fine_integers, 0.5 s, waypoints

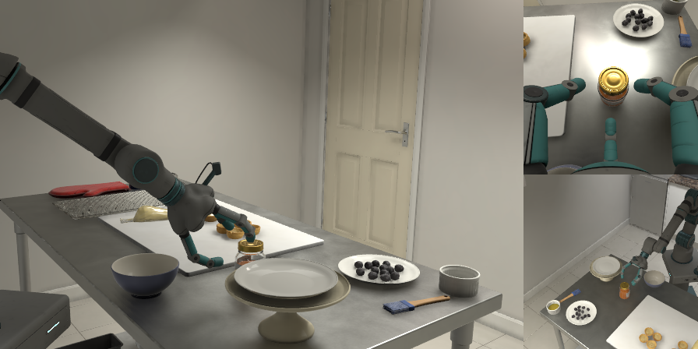R 492 316 119, 56 49 -67, 31 -87 -37, 89, tips 0 -56 179, 46 26 178, -46 26 179. Camera 735 -858 507, -14 97 -19, 99 15 1
49247,31592,11851,-24910,-2321,-9112,8854,0,-5634,17881,4578,2632,17849,-4601,2642,17863

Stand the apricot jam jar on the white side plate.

50588,32708,9712,-24917,-2332,-9101,8621,0,-5282,17880,4635,2662,17908,-4565,2676,17919
